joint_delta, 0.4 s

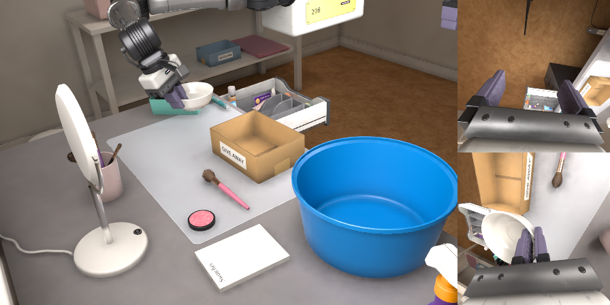R joints 87 115 -88 103 112 -87 147, 240 -626 919, 11 34 -93, 36 -89 -29, 8. L joints 101 13 -86 83 100 -98 71, 537 -9 1035, 0 0 -100, 0 -100 0, 94. Torso joints 382. Camera 1161 -1017 1368, -75 41 -52, 53 84 -9

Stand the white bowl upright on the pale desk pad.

R508586413483487532376492 L500500500499500500500500
